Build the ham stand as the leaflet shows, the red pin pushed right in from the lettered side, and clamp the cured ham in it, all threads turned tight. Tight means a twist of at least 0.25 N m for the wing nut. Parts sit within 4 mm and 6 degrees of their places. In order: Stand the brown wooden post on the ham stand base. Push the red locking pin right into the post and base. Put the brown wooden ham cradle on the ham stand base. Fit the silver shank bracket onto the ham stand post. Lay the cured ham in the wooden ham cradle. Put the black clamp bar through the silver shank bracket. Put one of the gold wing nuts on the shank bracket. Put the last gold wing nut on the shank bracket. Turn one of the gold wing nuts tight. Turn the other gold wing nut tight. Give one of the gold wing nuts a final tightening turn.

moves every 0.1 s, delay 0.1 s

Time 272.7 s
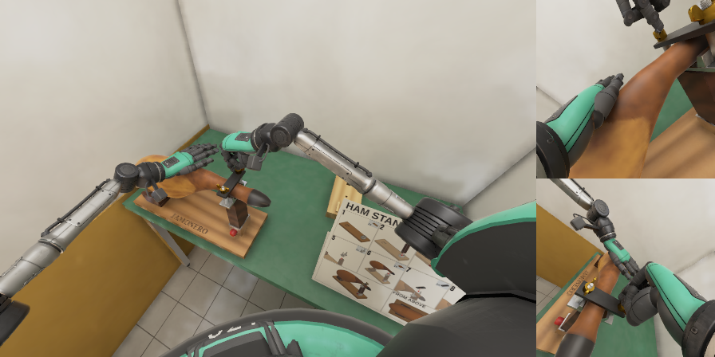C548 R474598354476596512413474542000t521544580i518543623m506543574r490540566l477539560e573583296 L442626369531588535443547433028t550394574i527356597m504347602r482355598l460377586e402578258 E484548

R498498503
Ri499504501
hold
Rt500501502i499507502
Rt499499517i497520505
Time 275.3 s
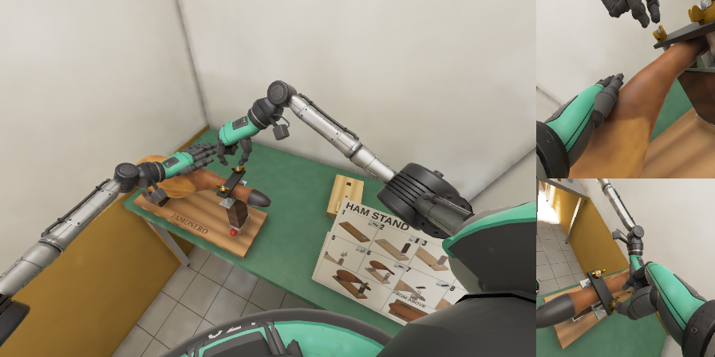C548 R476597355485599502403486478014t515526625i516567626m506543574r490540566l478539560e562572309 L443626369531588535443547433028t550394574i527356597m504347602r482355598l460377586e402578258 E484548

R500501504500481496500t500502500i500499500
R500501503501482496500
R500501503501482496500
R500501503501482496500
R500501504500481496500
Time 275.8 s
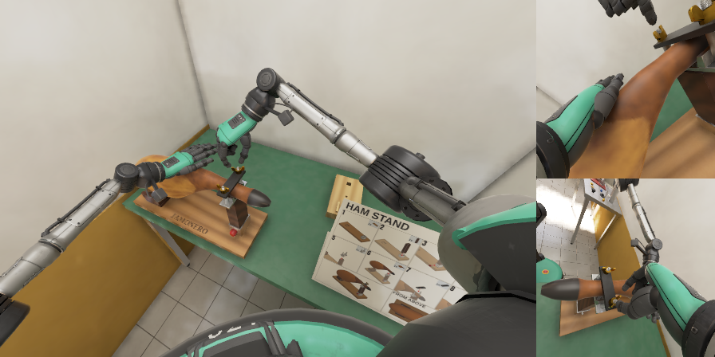C548 R477597355492600500415493447011t515528625i516565626m506543574r490540566l478539559e553566314 L443626369531588535443547433028t550394574i527356597m504347602r482355598l460377586e402578258 E484548

R500501504500481496500
R500502503501483496500
R500502503501485496500
R500502503500488497500
R500501503500491498500
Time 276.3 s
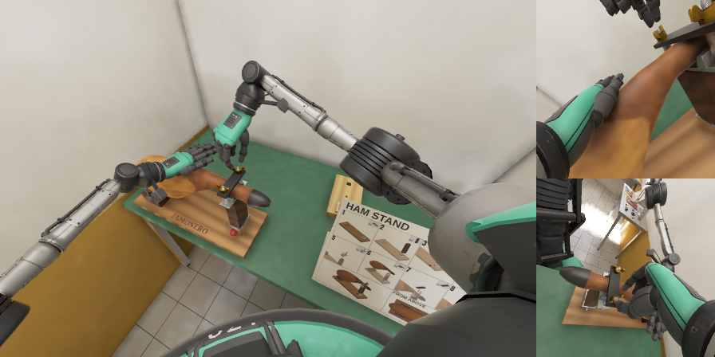C548 R477597356499600500435499424011t515528625i516565626m506543574r490540566l478539559e543559316 L443626369531588535443547433028t551394574i527356597m504347602r482355598l460377586e402578258 E484548

R500501503500495498500
R499501502500498499500e500495502
hold
hold
hold
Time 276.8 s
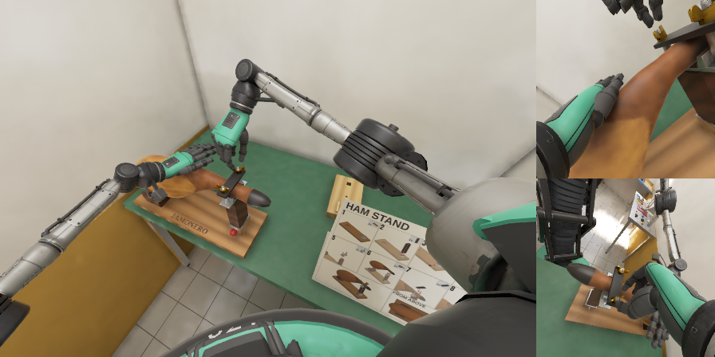C548 R478597356500600500440500420011t515528625i516565626m506543574r490540566l478539559e542557317 L443626369531588534443547433028t551394574i527356597m504347602r482355598l460377586e402578258 E484548

R499505503500499500500
R499510503
R499514503500498500500
R500514503
R500513503500498500500e499498502
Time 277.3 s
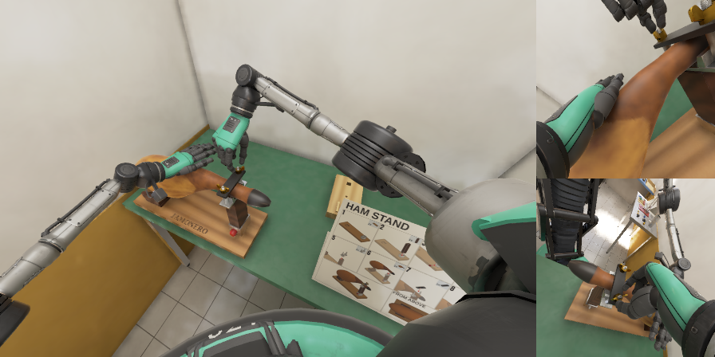C548 R478601356500600500442500419011t515528625i516565626m506543574r490540566l478539559e541558316 L443626369531588534443547433028t551394574i527356597m504347602r482355598l460377586e402578258 E484548

R500511504e500496502
R500507504
hold
hold
hold
R498501503499515500500t500502500i500498500
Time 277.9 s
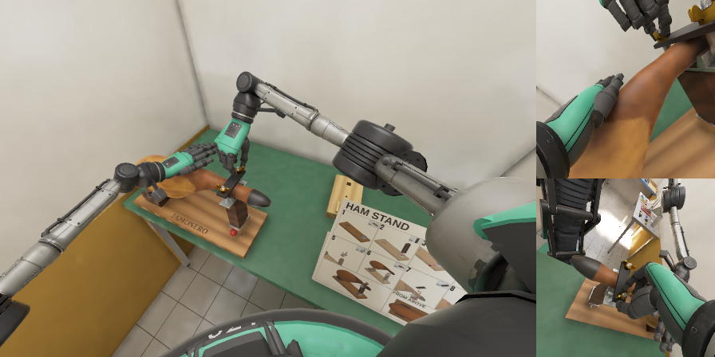C548 R478604356500600501443500418011t515528625i516565626m506543574r490540566l478539559e542558317 L443626369531588535443547433028t551394574i527356597m504347602r482355598l460377586e402578258 E484548

R498501503499530500500t501510497i501490497m500501499r500500499l501500499
R500501503500538500500t500502500i500498500m500501500r500500501l501500500
R500501503500538500500t500507498i500493498r500501500
R500501503500539500500t502515495i502485495m500500497r500501498l500501498
R499501503500539500500t503523491i503477490r500500497l501500497e535511490
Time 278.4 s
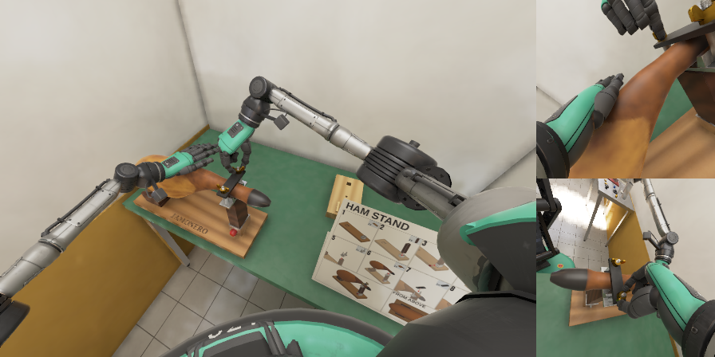C548 R478604356500600500409500459006t514532624i516561625m506544574r490540566l479539559e559566313 L442626369531588535443547433028t550394574i527356597m504347602r482355598l460377586e402578258 E484548

R499501503500539501500t503520493i503480492r500500497l501500497
R499501504500538501500t502516495i503484494m500500497r500500497l501500498
R499501504499538500500t502508498i502492498m500500497r500500497l500500498
R499501504499536500500t503506499i501494499m500500497r500500497l500500498
R499501504500524500500t504507498i500494498m500500497r500500497l500500498
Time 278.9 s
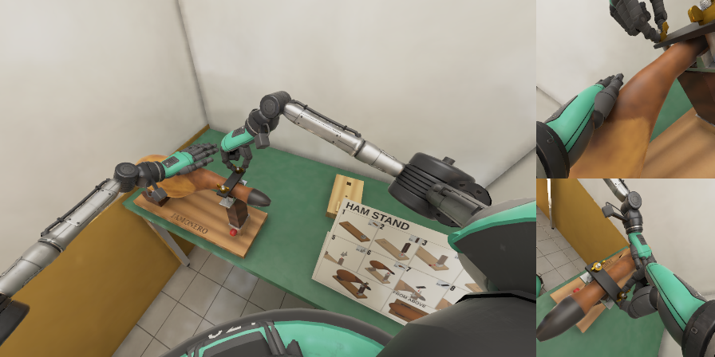C548 R478604356500600500403500525005t512533624i517560625m506544569r490540561l479539555e571570308 L443626369531589534443546433028t550394574i527356597m504347602r482355598l460377586e402578258 E484548

Rt505509498i500493498m500500497l500501498
Rt506508498i500494498m500500497r500501497l500501498
Ri500495499m500500497
R500501504499502500500t506507499m500501498r500501499l500501499
R500501504499510500500i499496499r500502500
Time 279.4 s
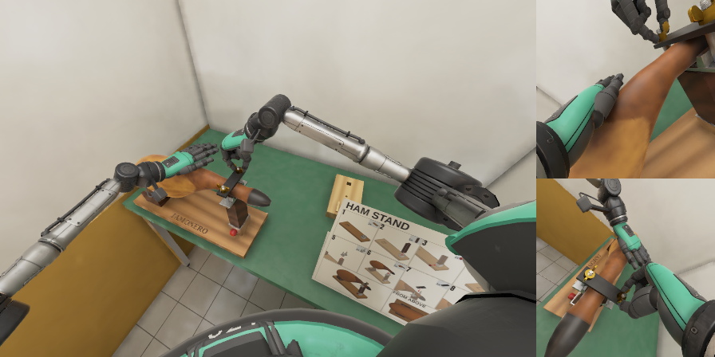C548 R478604356500600500408499539005t512532624i517560625m506544564r490541557l478540552e572570308 L443626369531589534443546433028t550394574i527356597m504347602r482355598l460377586e402578258 E484548

R499501504500518499500t506506499i499497499m500500501
R499502504500523499500t504504499m500499503r500500501l501500502
R499502504499524500500i499498499m500499504r500499503l501499503
R500501504499524500500t505503500i499499500m500500504r500499503
R500501505500524499500m500500503r500499503l500499503
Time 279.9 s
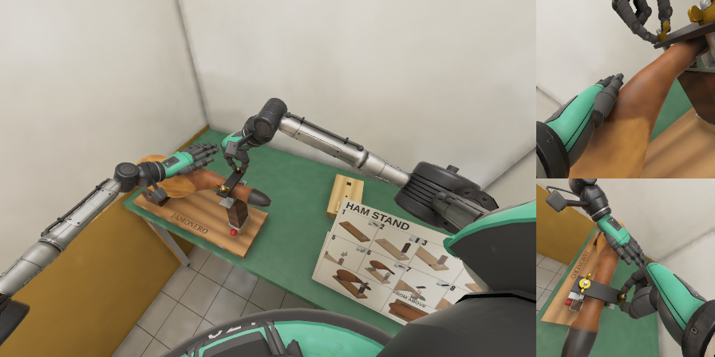C548 R477604356499600500425499566006t508531624i517559625m506544567r490542559l479540554e571573306 L443626369531589534443546433028t550394574i527356597m504347602r482355598l460377586e402578258 E484548

R500502505500524499500i499500500m500500503r500499503
R500502504500523499500
R500501504499516499500t509503500m500500502l500500501
Ri499502500m500500502r500500501l500500501
Ri498502500
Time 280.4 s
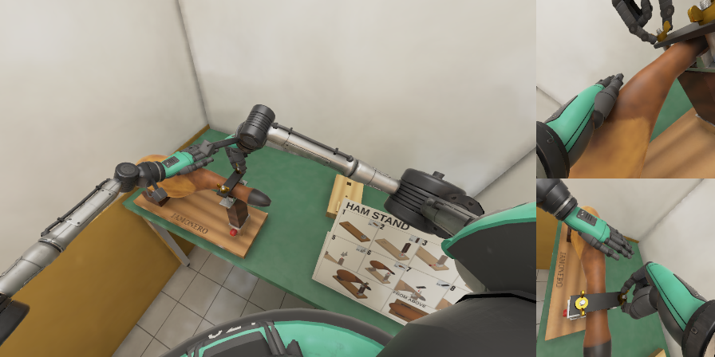C548 R477604356498600500451499587006t505530624i517559625m506544571r490540563l478540557e567575306 L443626369531589534443546433028t550394574i527356597m504347602r482355598l460377586e402578258 E484548

Rr500500501l501500501
R501501504500503498500m500500501
R501501504500510498500
R501501504500516499500i498501500
R501501504500514499500t510504500
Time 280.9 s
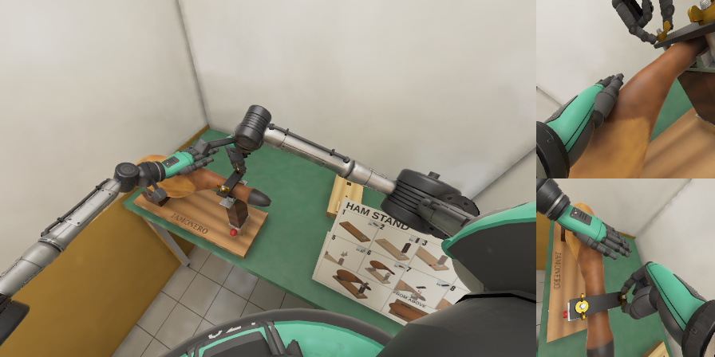C548 R477604356499600500460499592006t504530623i517559625m506544572r490540564l479540558e565576306 L443626369531589534443547433028t550394574i527356597m504347602r482355598l460377586e402578258 E484548

Rm500500499
Rt512504501
hold
R501501504499498499500i499501500r500500499l500500499
R502502504499481499500t512503500i499502500r499500500l500499500
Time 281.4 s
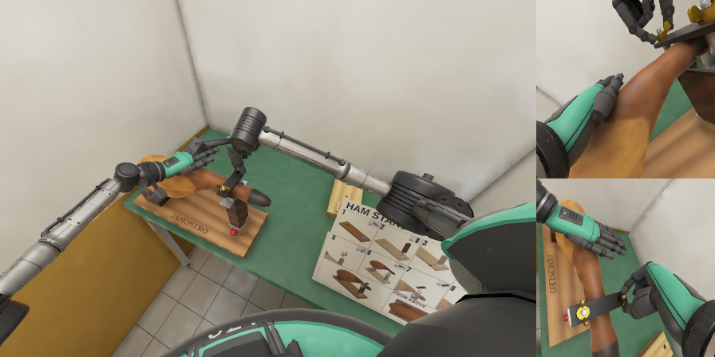C548 R477604356499600500463499593006t503530623i517559625m506544572r490540564l479540558e565576306 L443626369531589534443546433028t550394574i527356597m504347602r482355598l460377586e402578258 E484548

R502502503499463499500t511500501i498505501m500500502r500500501l500500501e522487503
R502502503500452499500t509498501i498506501r500500502l500500502
R501500503500452500500t507497501i498506501m500500502r500500502l500500502
R500494503500469501500i498505500
R499487503499487501500i499503500
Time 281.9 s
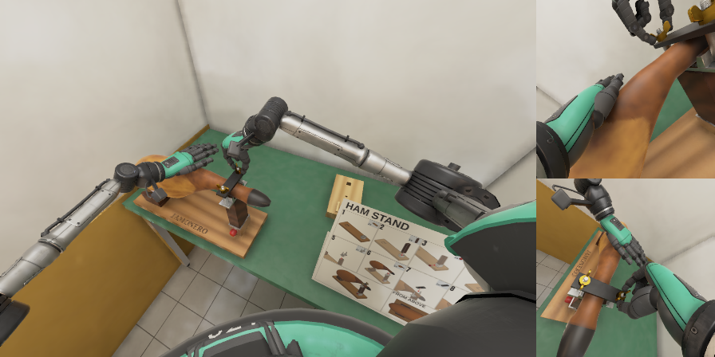C548 R478603356500600501413499549011t515528625i515565626m506544574r490540566l479539559e572570308 L443626369531588535443547433028t550394574i527356597m504347602r482355598l460377586e402578257 E484548

R499484502i500501500
R499485503t499500500
R499491502i500499500
hold
hold
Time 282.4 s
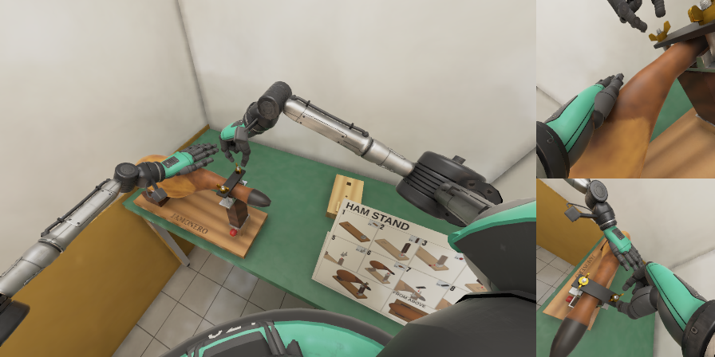C548 R478597356499600500412499547012t515528625i515565625m506544574r490540566l479539560e572568309 L443626369531588534443547433028t551394574i527356597m504347602r482355598l460377586e402578258 E484548

hold
R493502491500492500500
R488502479500484500500
R485502472500480500500
R485501473499480500500
R485501473499480500500
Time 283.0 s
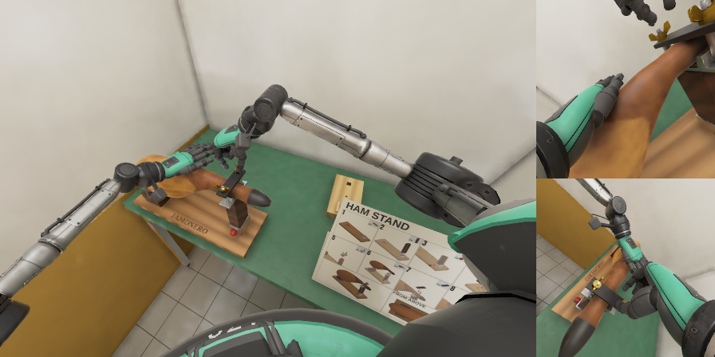C548 R474597347499600501404499527012t515528625i515565625m506544574r490540566l479539560e571569309 L443626369531588534443547433028t550394574i527356597m504347602r482355598l460377586e402578258 E484548

R486502475500479500500
R491502484500475500500
R496501495499470500500
R499501503499468500500
R499501504499470500500
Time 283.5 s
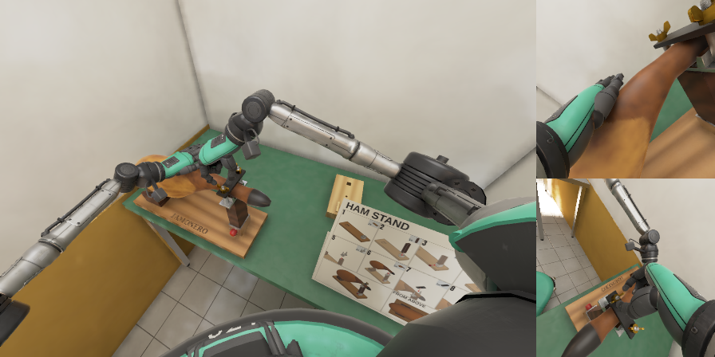C548 R470597337500600500402500482012t515528625i515565625m506544574r490540566l479539560e564568311 L443626369531589534443547433028t550394574i527356597m504347602r482355598l460377586e402578258 E484548

R499501503500480500500
hold
hold
hold
R499501503
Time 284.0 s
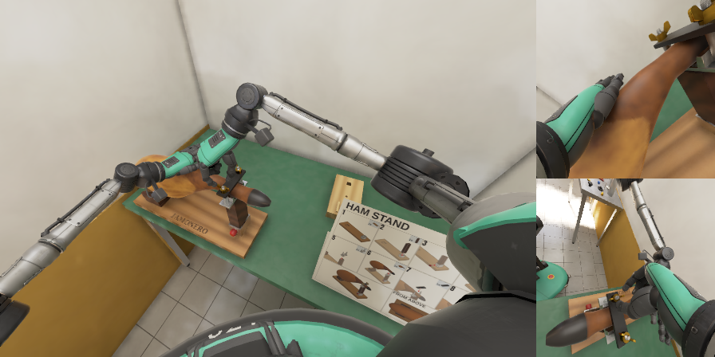C548 R469597338499600501408500460012t515528625i515565625m506544574r490540566l479539560e561567312 L443626369531588535443547433028t551394574i527356597m504347602r482355598l460377586e402578258 E484548

hold
R498505503
R499509502499500499500
R499513502
R499514502
R499513502
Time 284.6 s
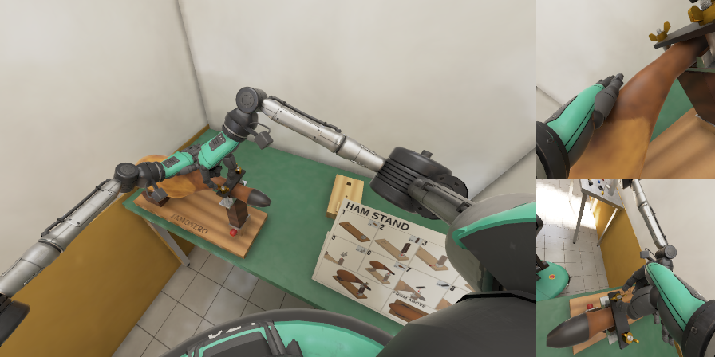C548 R469601338500600500408500460012t515528625i515565625m506544574r490540566l479539560e561568312 L443626369531588534443547433028t551394574i527356597m504347602r482355598l460377586e402578258 E484548

R499511502
R499507503 Lt501500500
hold
hold
Lt500501501
